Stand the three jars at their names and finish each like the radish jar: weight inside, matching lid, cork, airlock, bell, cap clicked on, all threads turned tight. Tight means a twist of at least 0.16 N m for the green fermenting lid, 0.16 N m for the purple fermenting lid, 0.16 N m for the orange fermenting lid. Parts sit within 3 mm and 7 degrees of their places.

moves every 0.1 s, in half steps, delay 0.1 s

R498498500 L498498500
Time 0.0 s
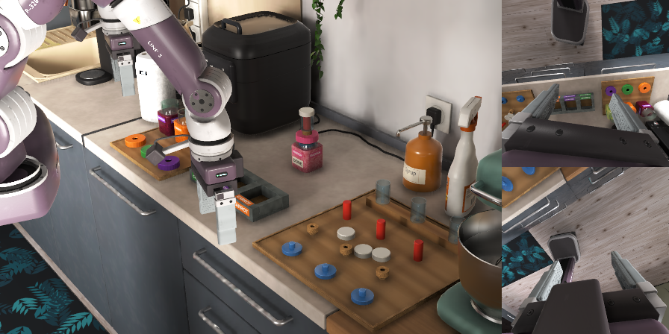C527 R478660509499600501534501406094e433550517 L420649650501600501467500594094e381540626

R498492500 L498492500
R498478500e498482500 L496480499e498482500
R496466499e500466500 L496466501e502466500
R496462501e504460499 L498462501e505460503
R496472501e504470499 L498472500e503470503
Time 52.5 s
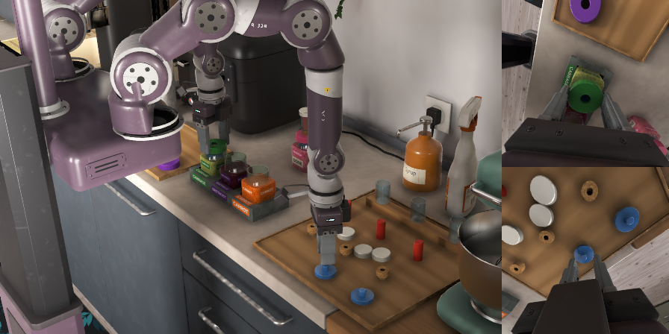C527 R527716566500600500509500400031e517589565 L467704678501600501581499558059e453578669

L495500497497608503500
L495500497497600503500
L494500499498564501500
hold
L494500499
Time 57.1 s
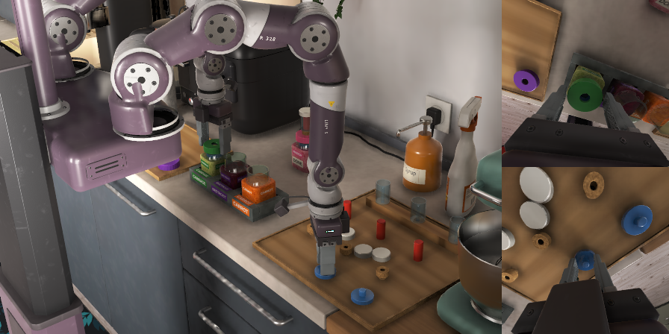C527 R527723567500600500509500400031e520596566 L467704678500600500572501431069e454579670

R498496500500500500477
R498498500
hold
hold
hold
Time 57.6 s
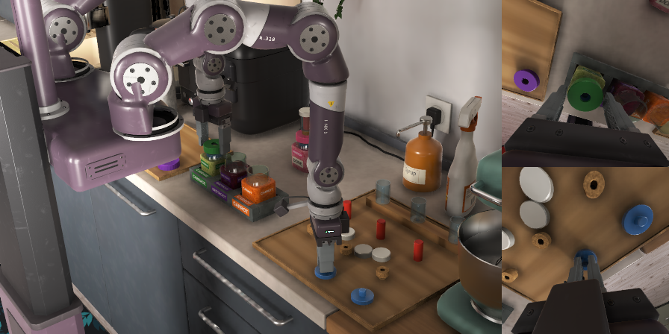C527 R527723567500600500509500400012e520596566 L467704678500600500572501431069e454579670

R498498500500500500496
hold
L498494500500492500500
L498490500500486500500
L498488500500480500500
L498486500500478500500
L496484501500476500500
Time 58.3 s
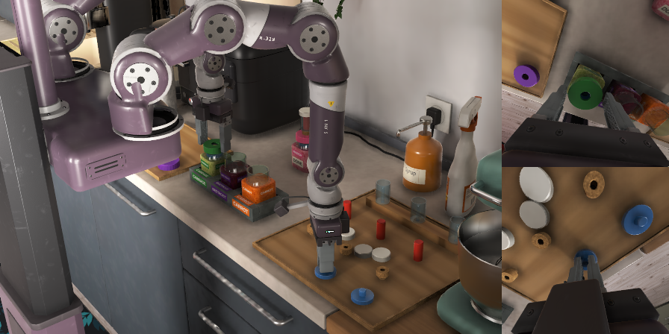C527 R527723567499600500509500400012e520596566 L467702678499600500580501440069e453577669

R498496500 L496482501500474500500
R498478501 L496476501500470500500
R494460507500498498500 L491472504500468500500
R478452534500488500500 L472476516500466500500
R463450563500478500500 L450482530500464500507
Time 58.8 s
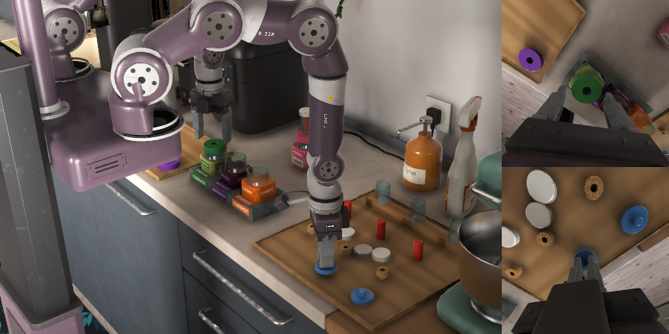C527 R526718568500600500511500401012e518589569 L466696679500600500593500463069e449571670

R452454581500472500500 L431490542500462500500
R451460587500470500500 L419498549500462500500
R451464589500468500500 L414506554500464500500
R451466587500468502500 L412516554500466500500
R451466587500466502500 L419534547500470500500
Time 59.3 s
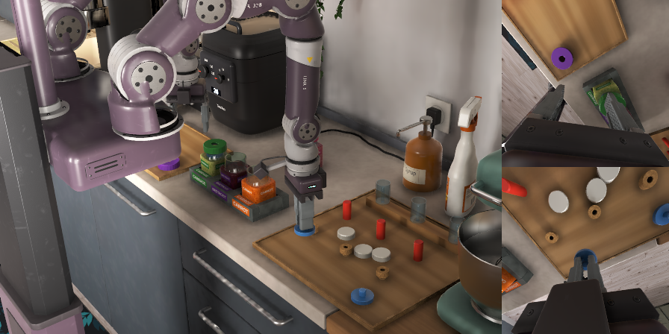C527 R516708587501600500534499406012e511580585 L448695690500600500600500494076e439570681

R453466588500466500500 L432552538500474500500
R453466590500468500500 L453568526500482500500
R455466590500468500500 L472574516500490500500
R455464588500468500500 L486564507
R455464588500468500500 L496544501502494499500
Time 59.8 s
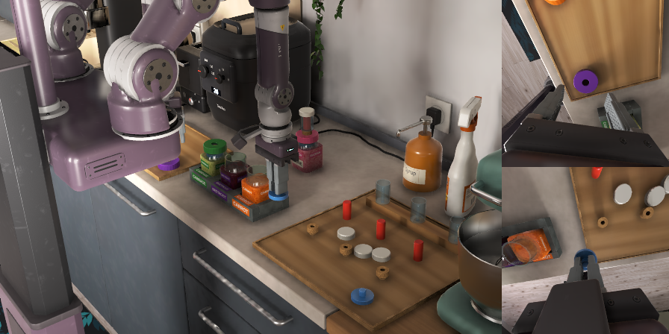C527 R502698613500600500563500422012e493571607 L432712700499600499599501516076e430587696

R451466587500468500500 L500522498502470499500
R451466587500466500500 L499506496502442500500
R451468587500466500500e467492517 L500498498502420500500e513502513
R451472587501468502500 L500498498502408500500
R451480589502468500500 L500500498500402502500
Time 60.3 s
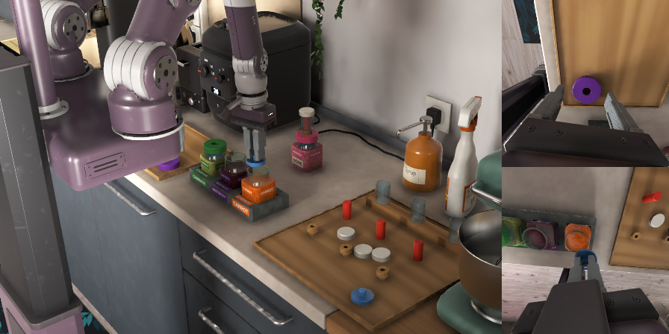C527 R490689637500600500583499445012e476566616 L432716700500600500580500559076e432590699

R454492586500468500500 L500498498500400502500
R458514575500472500500 L499496498502400500500
R466534558502478500500 L499498496502400500500
R480540534502486500500 L499498496500400500500
R493534513502494500500 L501498496500400500500
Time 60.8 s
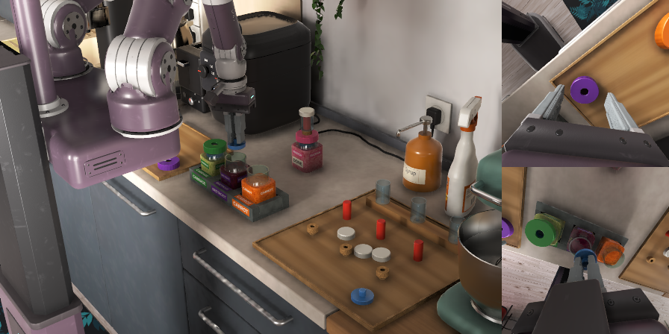C527 R480693657501600499594499467012e468575625 L432717700500600500499500600076e432590699

R498520501 L501498496500400500500
L500498498500402502500
L499498498500414502500
L499498498502430500500
L500498498502458500500
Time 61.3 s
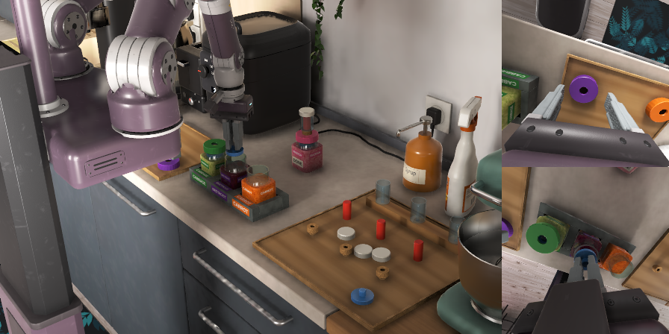C527 R479697658501600500595499468012e469577626 L432717700500600500423500564076e432590699

hold
hold
hold
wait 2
L499496496
hold
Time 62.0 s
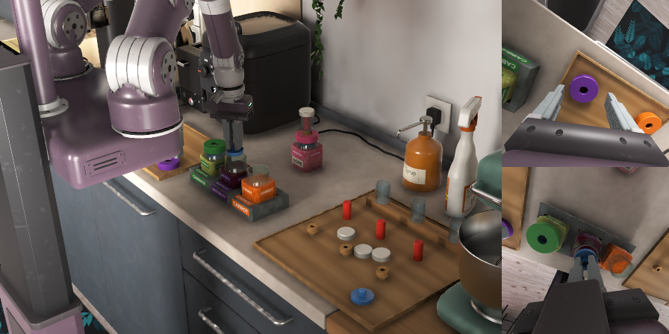C527 R479697658501600500595499468012e469577626 L432717700500600500416500554076e432590698

L501498496
hold
hold
R501506496
R503512495
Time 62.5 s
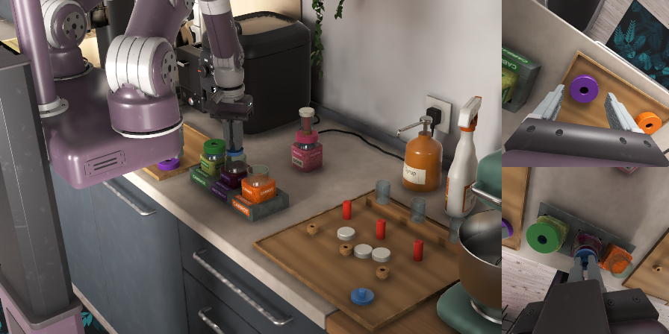C527 R479697658501600500595499468012e469578627 L432717700500600500416500555076e432590698

R501514494
R501516496
R500522498
R500524498
R499524496
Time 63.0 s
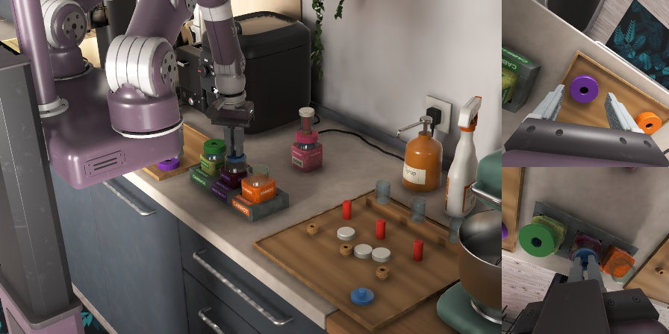C527 R480702658500600500595499468012e469583628 L432717700500600500416500555076e432590698

R499520498
R499514496
R499506498
R500502498
hold
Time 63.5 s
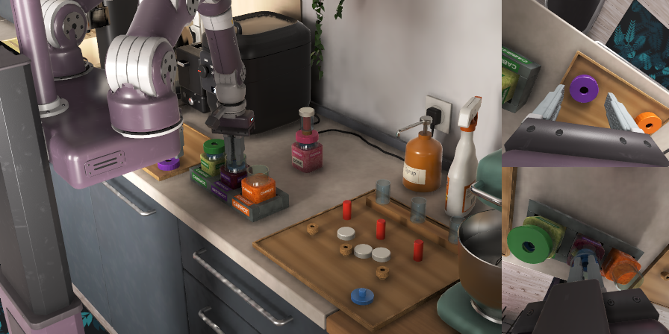C527 R480706658501600500595499468012e470586629 L432717700500600500416500555076e432590698

hold
R501500496500500500510 L503514497500498500500
R501500496500500500505 L505532497
L503534497
R500498498 L501528496
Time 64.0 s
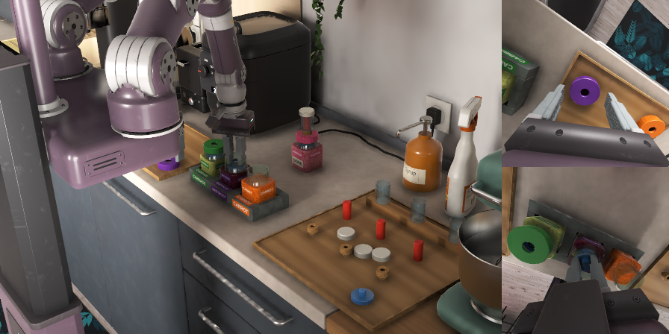C527 R480707658500600500595500468017e470586629 L433721700500600500416500554076e433595699

L499516496
hold
hold
L499496498500500498475
hold
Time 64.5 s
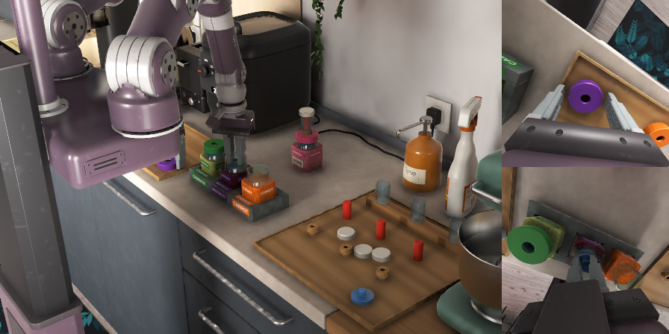C527 R480706658500600500595500468017e470586629 L433724700500600500416500554076e433597699

L500498498500500500500
hold
hold
hold
R499496496
R499478496
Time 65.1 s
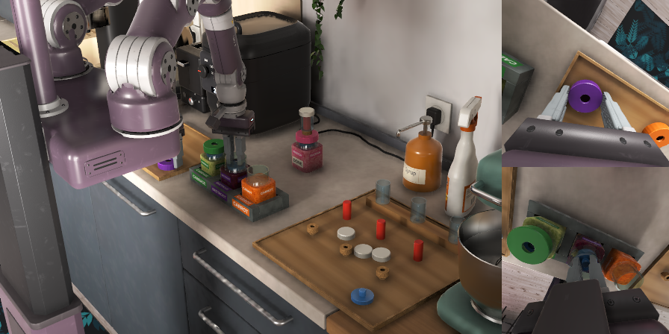C527 R480706658500600500595500468017e470586629 L433724700500600500416500554059e433597699

R501458494
R509446478500506500500
R522444458500514500500
R536466434500522500500
R548490415500528502515 L499496498
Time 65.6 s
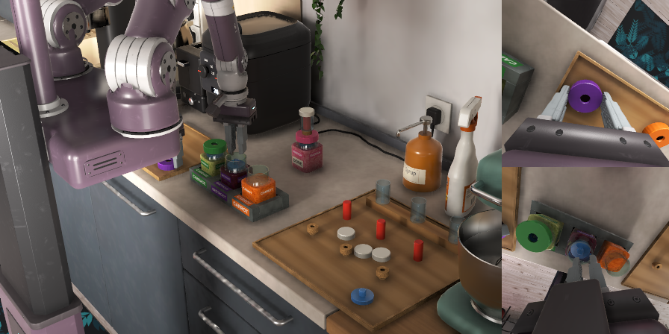C527 R483695652501600500592500461017e473574622 L433724700500600500416500554059e433597699

R553504405500532502500 L500478498
R553510405500534500500 L500456498
R551512405498534500500 L499430496
R551514403498532500500 L501410494
R553514405500532498500 L514404485500498500500
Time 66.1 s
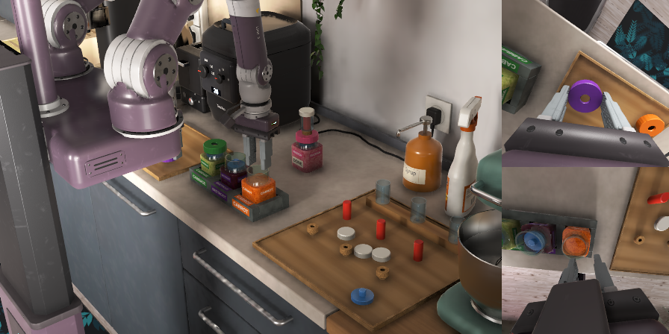C527 R497697628499600500577500436032e487572611 L433713700500600500416500554059e432583697

R551514403500532498500 L529410474500496502500
R553514403500532500500 L551430456500492502500
R555516404500532500500 L569452442500490500500
R555516406500532500500e546516424 L579470434500490500500e532482460
R553514405500532500500 L581480433500488500500
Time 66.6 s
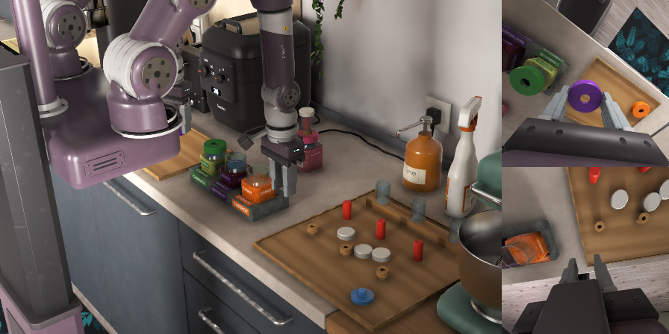C527 R510701603500600500554500416032e502575594 L445695689500600500413500549059e441568681

R551512405500534500500 L583486433500488500500
R549512403499534498500 L585490433500488500500
R549516403499532498500 L587494436500490500500
R549516404500532500500 L583498433500490500500
R553514405500532500500 L578506436500490500500
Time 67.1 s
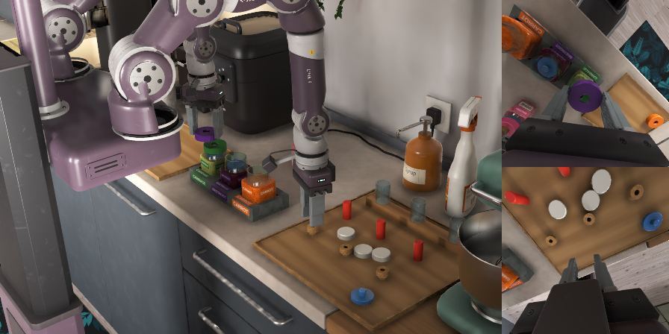C527 R524705578500600500527500404032e512579572 L467692671500600500408500539059e454568661

R551514405498532500500 L569514442500490500500
R548516406498532500500 L548520460499492498500
R548518408499532498500 L526524477499496498500
R544524416499530498500 L508516492
R539528427498526500500 L500504498
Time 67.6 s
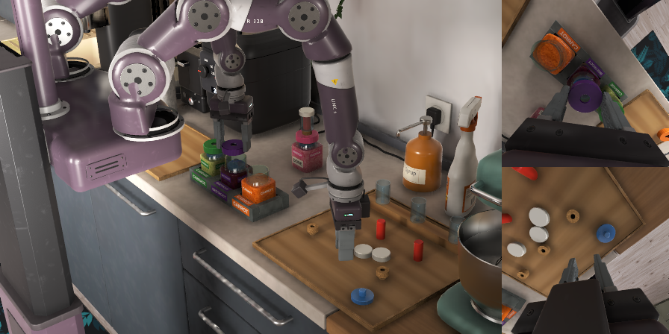C527 R538710553500600501497501400032e517586552 L481697660500600500406500533059e460574653

R526530451498518500500
R513528472498510500500
R505516487
R501504496
hold
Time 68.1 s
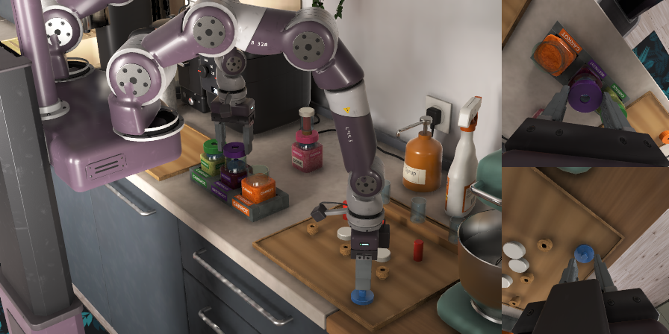C527 R543716544499600501486500401032e519593547 L481697660500600500406500533059e460574653

hold
hold
hold
L498498501
R495496503 L497500503
hold
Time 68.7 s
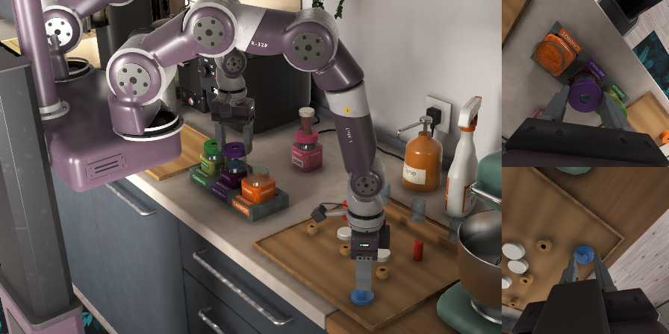C527 R543717544499600500486500401032e519593547 L481697660500600500406500533059e460574654

L496498501
hold
hold
L499506498
L497512495
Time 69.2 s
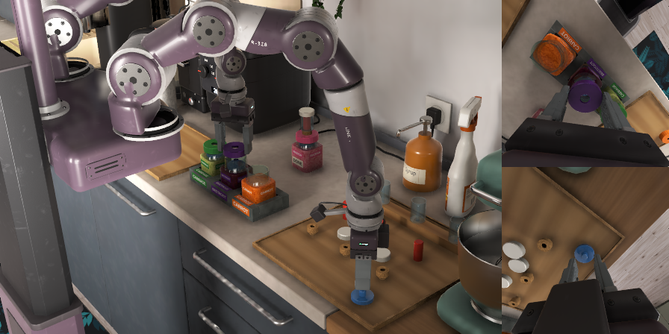C527 R543716544500600500486500401032e519593548 L481698660500600500406500533059e460574654

L497512497
L498510500
L498506501
L498504501
hold
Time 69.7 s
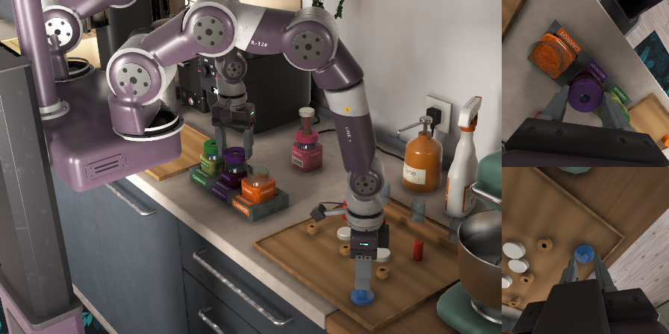C527 R543716544500600500486500401032e519593548 L481701659500600500406500533059e461577654

hold
hold
L496504499
L496508499
L498506501
L498504501500504500500
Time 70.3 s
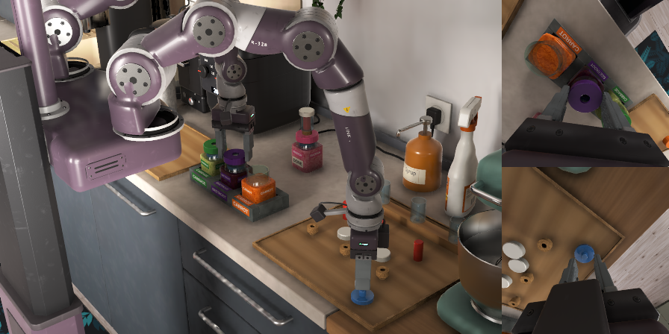C527 R543716544500600500486500401032e519593548 L481702659500600500406500533059e462578654

L498504500500530500500
L498504500500562500500
L498504500500588500500
L498504500500602500500
L498504500498608500500
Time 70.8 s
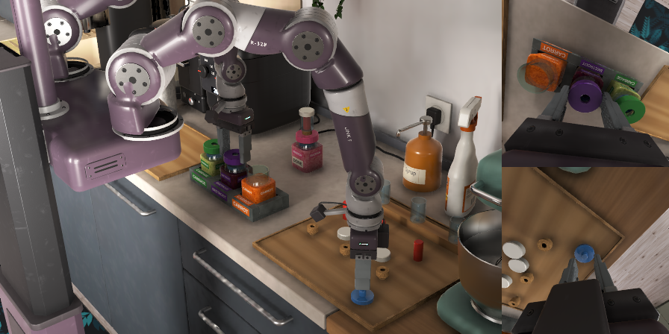C527 R543716544500600500486500401032e519593548 L481702660500600500441500581059e462578654

R498498500 L498504500498610500500
L499504498498610500500
L499504498498610500500
L499504498498610500500
L499504496498610500500
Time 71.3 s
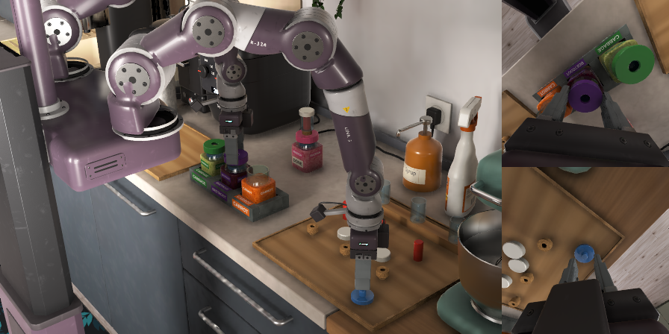C527 R543716544500600500486500401032e519593547 L481702660500600501537500593059e462578654

L497504495498608500500
L497504495496608499500
L497504497496610499500
L497504497498610500500
L497504495498610500500
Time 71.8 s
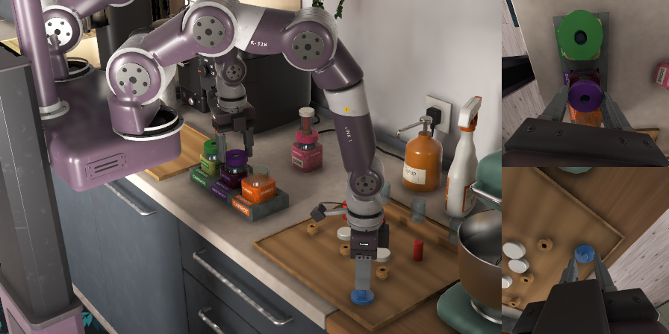C527 R543717544500600500486500401032e519593547 L481702660500600500598500518059e461578654

L497504495498610500500
L495506497498610500500
L495506497498608500500
L495506497498596500500
L495504497498578500510
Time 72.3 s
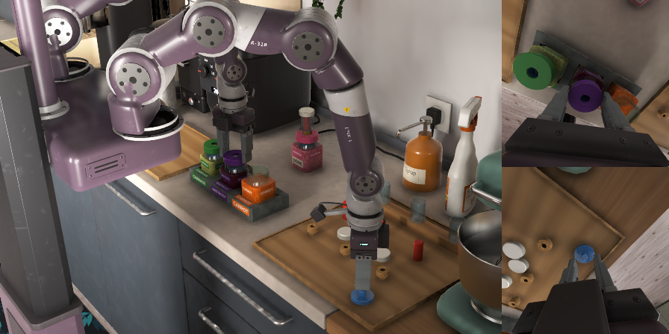C527 R543717544500600500486500401032e519593547 L482702660500600500570500428059e461579654

L495504497498546500500
L499504498500518500500
L498500500
L496498501500494500500
L496498501498468500500
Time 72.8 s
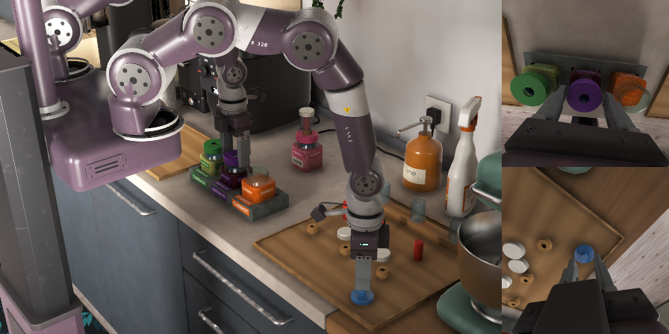C527 R543716544500600500486500401032e519593547 L481703659500600500555500416069e461579653

L498498501500440500500
L498498500500418500500
L498498500500404500500
L498498501502398500500
L498498501502396500500
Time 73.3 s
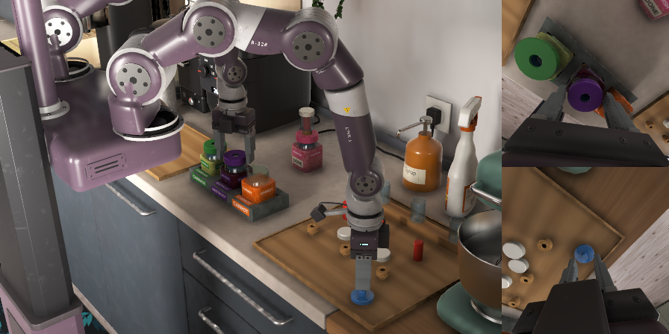C527 R543717544499600500486500401032e519593547 L481703659500600500597500478069e461579654

L496498499500396500500
L496500499500396500500
L498500501502396500500
L498498501502396500500
L498498500500398500500
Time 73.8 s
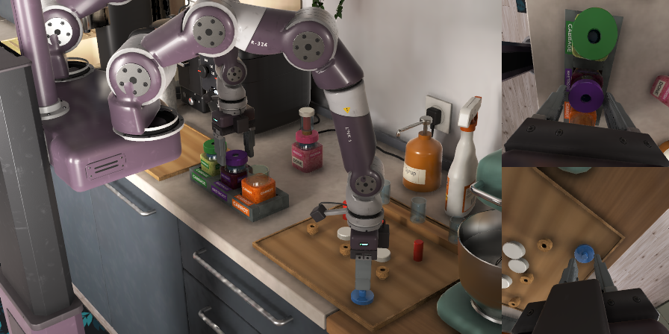C527 R543716544500600500486500401032e519593548 L481703659500600500579500561069e461579654

L498498500500398500500
L498498501500396500500
L498498501500396500500
L498498500502396500500
L496498499502396500500
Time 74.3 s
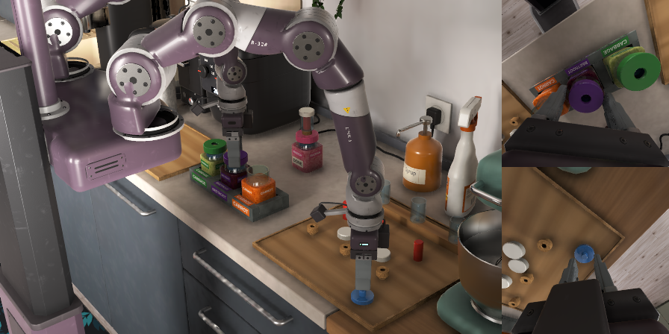C527 R543716544500600500486500401032e519593548 L481703659500600500485500599069e461579653

L496500499500396500500
L496500501500396500500
L498498501500398500500
L498498501500398500500
L496500499500396500500
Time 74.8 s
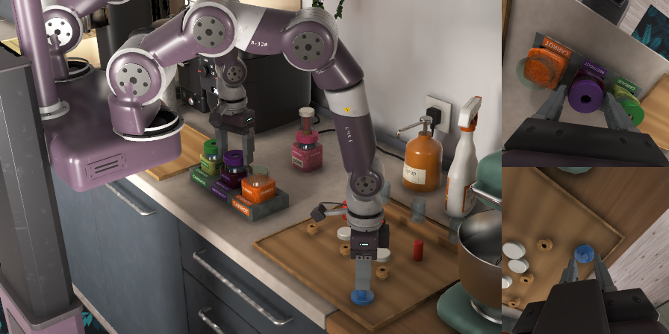C527 R543716544500600500486500401032e519593548 L481703659500600500410500543069e461579654

L496500499502398500500
L496498499502410500500
L498498500500426500500
L498498501500456500500
hold
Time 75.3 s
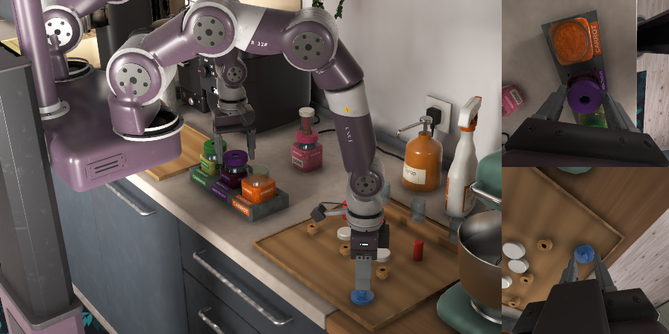C527 R543717544500600500486500401032e519593547 L481703659500600500404500472069e461580653

hold
L498498500500502498482
hold
L496498499500500500500
hold
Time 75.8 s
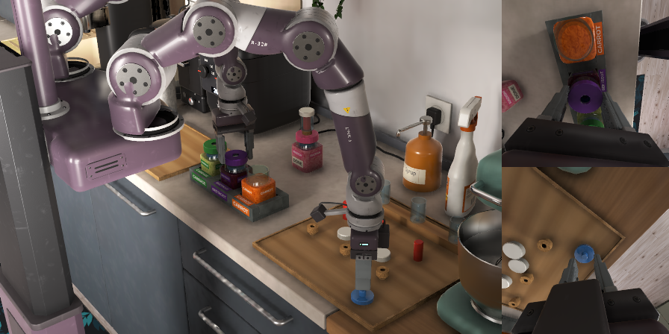C527 R543717544499600500486500401032e519593547 L481703659500600500404500471059e461579653

L496498499500506500500
L496498499500530500500
L496498501498560500500
L496500501498584500500
L498500500498596500500
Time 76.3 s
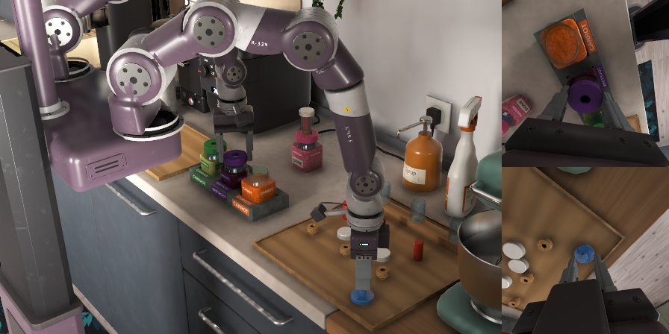C527 R543717544499600500486500401032e519593547 L481703659500600500401500511059e461579653

L498500500500602500500
L498498500498604500500
L498498500498604500500
L498498500499602498500
L498498500499602498500
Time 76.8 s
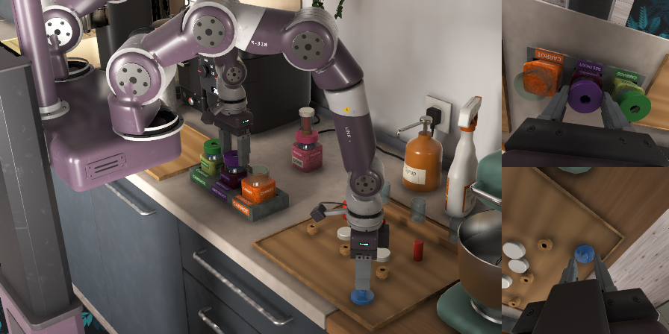C527 R543717544500600500486500401032e519593547 L481703660500600501452499588059e461580653

L500498498498604500500
L500498498496604499500
L499498498496604499500
L499500498496604499500
L499500498496602499500
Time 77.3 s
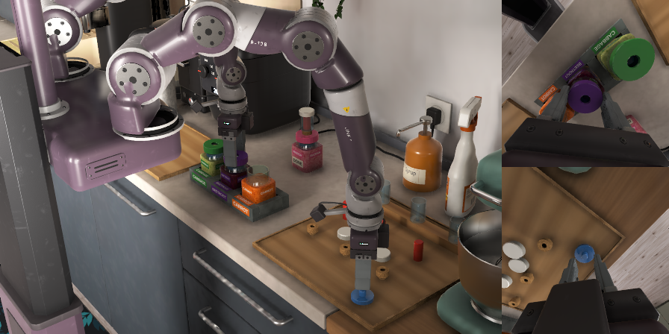C527 R543716544500600500486500401032e519593547 L481703660500600501537499593059e461580653

L497500497496602499500
L497500497498604500500
L497500497498604501500
L497500497498604501500
L497500497498602501500
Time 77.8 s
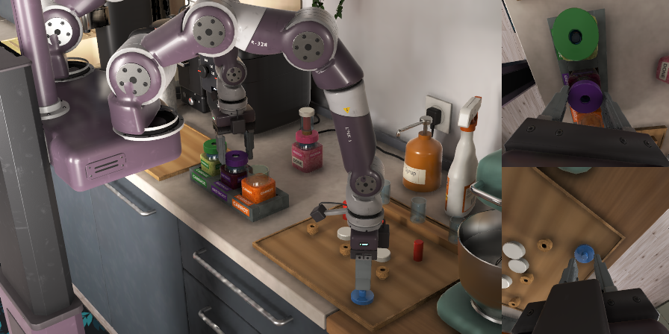C527 R543717544500600500486500401032e519593547 L481703660500600500599500512059e460580653

L495500497498596500500
L494500499498560500500
L496500499498522500500
hold
hold
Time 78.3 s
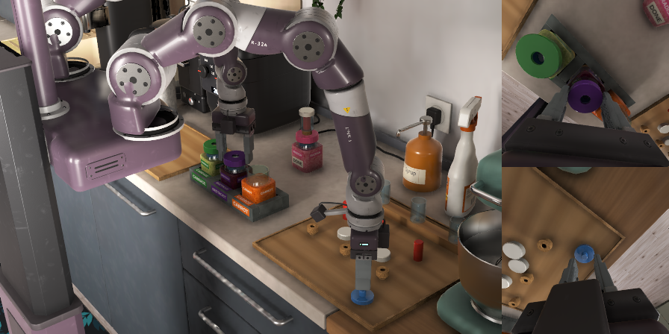C527 R543716544500600500486500401032e519593547 L481704660501600500594499466059e460580653

L496498499500542502500
L496500499500584500500
L497500497500590500500
L495500497500574500500
L495500497498544500500
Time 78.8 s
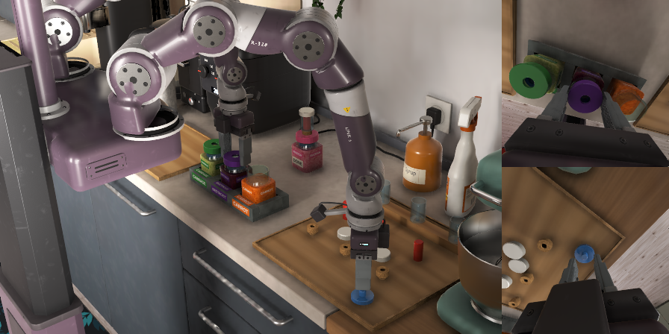C527 R543716544500600500486500401032e519593547 L481704660500600500560500420059e460580653

L499498498498518500500
L500498500500506500490
hold
hold
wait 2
R497514503500502498500 L500498500500504500511
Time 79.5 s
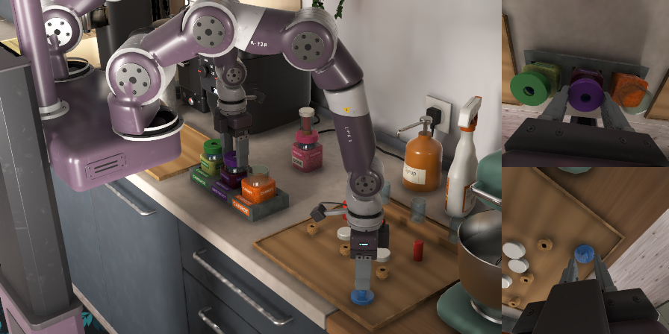C527 R543716544500600500486500401032e519593547 L481704659500600500555500416058e460580653

R499528504
R500530502
R498524501 L498498500
R496512501
R496502501
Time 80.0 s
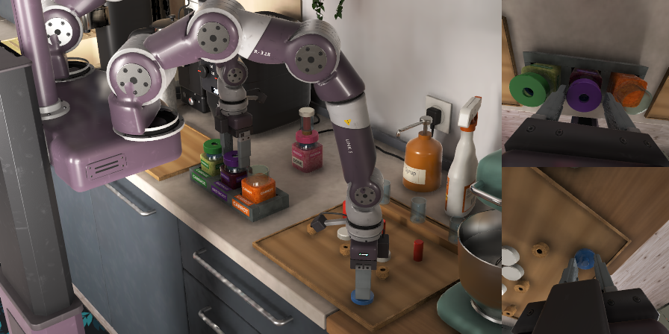C527 R543723545500600500485500401032e520599548 L481704659499600500554500416069e460580653

hold
R498498501500500500476
hold
R498498500
hold
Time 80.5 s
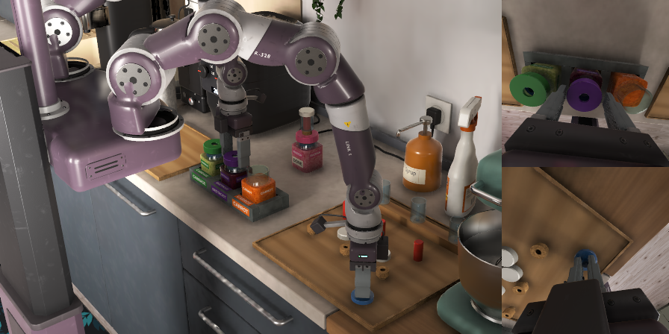C527 R543723545500600500485500401012e520600548 L481704659499600500553500416069e460580653

hold
R498498500498500500496
hold
L498496501500492498500
L498494501500486498500
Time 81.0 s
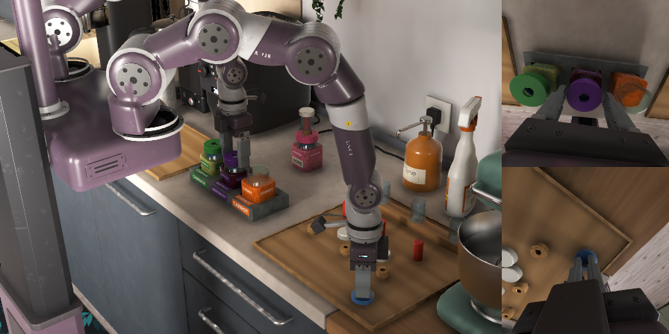C527 R543723545500600500485500401012e520600548 L481704659500600500554500416069e460580653

L496492499500480500500
L496492499500478502500
L496488499500476500500
R496496501 L498480501500474500500
R492482508500498498500 L495458503500470500500
